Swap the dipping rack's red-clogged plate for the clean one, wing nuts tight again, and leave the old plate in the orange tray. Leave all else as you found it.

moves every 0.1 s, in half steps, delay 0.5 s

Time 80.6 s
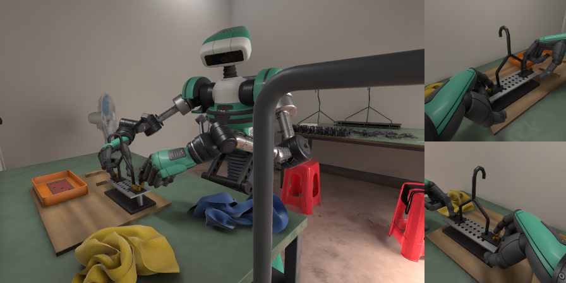C512 R427553408532581450451469419028t515517625i515576625m507543574r490540566l478539559e419534536 L460552385451581534583531546030t515484625i515421626m507457574r491460566l479461560e567549426

R538498482i500497501 L467498523
R529500466i500497500 L480498538i499497501
R506500458i500498500 L502500541i500498501
R484498463 L521500535i500499501
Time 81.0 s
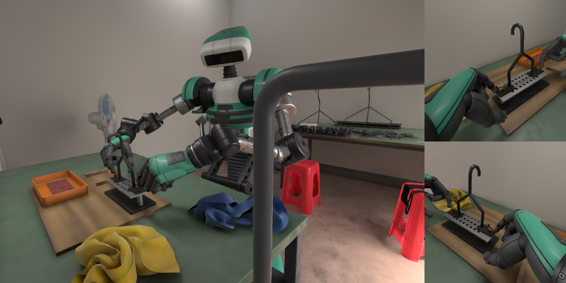C512 R428553416531581450451469419030t515517625i515579625m507543574r490540566l478539559e417533544 L457553378452580535584531545027t515484625i516426625m507457574r491460566l479461560e562545424

R466498479i500501500 L537500518
R459500496i500502500 L540500500i501502500
R466500513i500503500 L531500484
R479500521i500503500 L518500478i501504499
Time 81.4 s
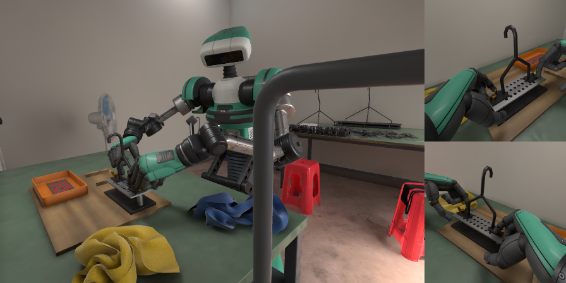C512 R433553410532581450451469419027t515517625i515575625m507543574r490540566l478539559e419536538 L453552384452581534583531546029t515484625i514422625m507457574r491460566l479461560e561547425

R492500515 L507500483i500503499
L502500493
hold
hold
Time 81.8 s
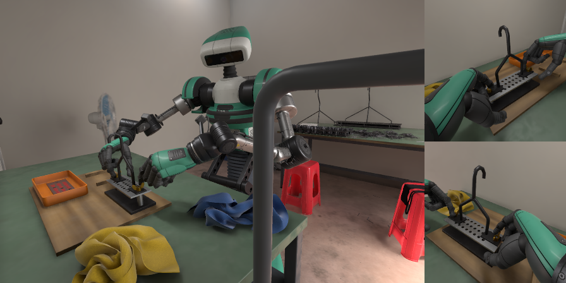C512 R426553408532581450451469419028t515517625i515576626m507543574r490540566l478539559e418534537 L460552385451581534583531546029t515484625i515421626m507457574r491460566l479461560e568549426

R498500513i499499500 L498500488
R499500523 L497500476i499499501
R504500526i500498500 L490498476i499498501
R512498519i500497500 L484500482
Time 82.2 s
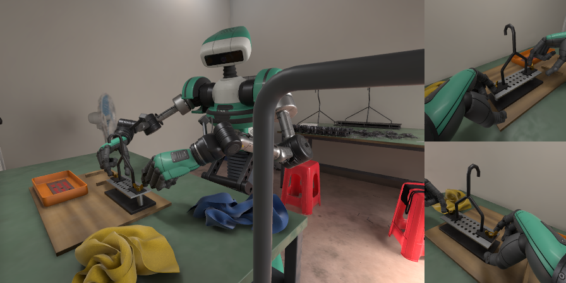C512 R425553410532581450451469419029t515517625i515578625m507543574r490540566l478539559e418533539 L461553383452581534584531546028t515484625i516425625m507457574r491460566l479461560e568548426

R517500514 L480500489i499497500
R519500509i501496499 L480500496i499496500
R520500502i501496499 L482500502
R518500498i501495499 L485500505i499495500
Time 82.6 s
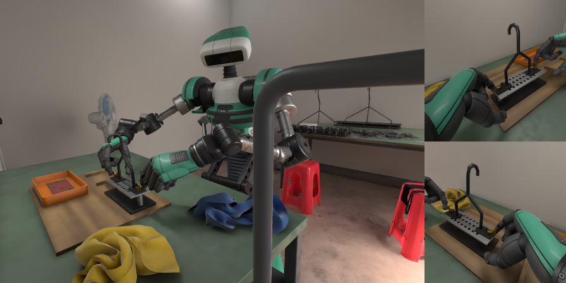C512 R425553413532581450451469419030t515517625i514579626m507543574r490540566l478539559e417533541 L461553380452581534584531546027t515484625i515425625m507457574r491460566l479461560e566547425

L489500505i500494500
Ri502495500
Ri503494500 Li500493501
L499498504500500500500i500493501
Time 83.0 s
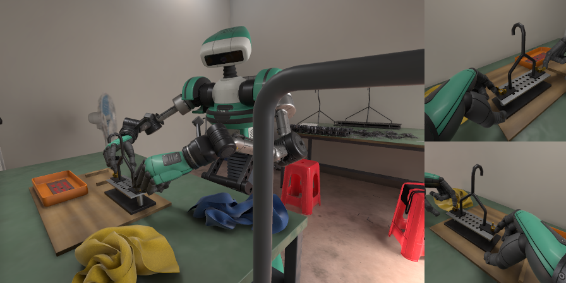C512 R428553416531581450451469419029t515517625i514579625m507543574r490540566l478539559e417534544 L457553378452581534584531546027t515484625i515426625m507457574r491460566l479461560e562546424

Ri503494500 Li500492501
Ri503494500 Li501493500
R506498498
R498498501 L509498501
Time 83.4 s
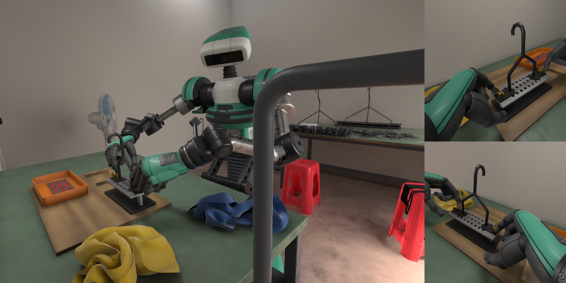C512 R429553416531581450450469419029t515517625i513578625m507543574r490540566l478539559e418535543 L455553378452581534583531546027t515484625i514426625m507457574r491460566l479461560e561545424

R488494502 L519492500
R489474504e490480501 L518474498
R492452507502500499500t500498500i499504501e485474500 L512454498t500504499i500498500
R491436519505506496500t500492500i498512501e484470509 L520436492503494495500t500510500i500495500
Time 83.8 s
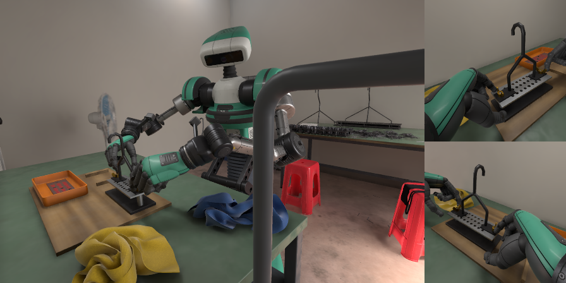C512 R429553416531581450450469419028t515517625i515576625m507543574r490540566l478539559e418535543 L456553378452581534583531546028t515484625i515423625m507457574r491460566l479461560e561546424

R484432536508510493500t500488500i498516500 L537432484505490490500t500512500i500493500
R479434555512516490500 L554432477508484487500
R476444564515518489500 L563444474510482484500t500504500
R477452562515518489500i500502500 L561454475510482484500
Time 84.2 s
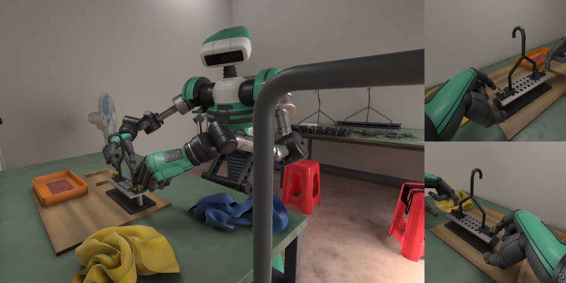C512 R428550416532581450451469419026t515517625i517572625m507543574r490540566l478539559e417533544 L458549378451581534583531546031t515484625i515418625m507457574r491460566l479461560e563545424

R481462552512514492500 L552462478508486487500
R489478531507508496500 L529476487506492494500
R495492512 L511490495
R498500501502500499500
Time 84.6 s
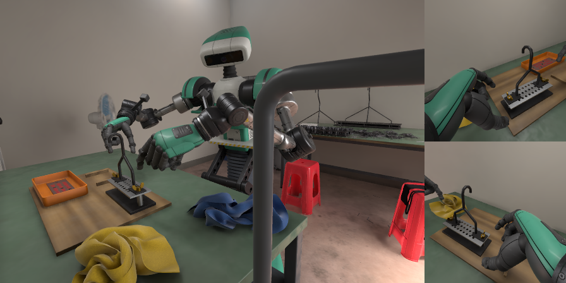C512 R424537425532582453442477422045t515506625i515588625m507543574r490540566l478539559e413526548 L467536374454582533581523554046t515495625i515411625m507457574r491460566l479461560e566540419

hold
hold
hold
hold
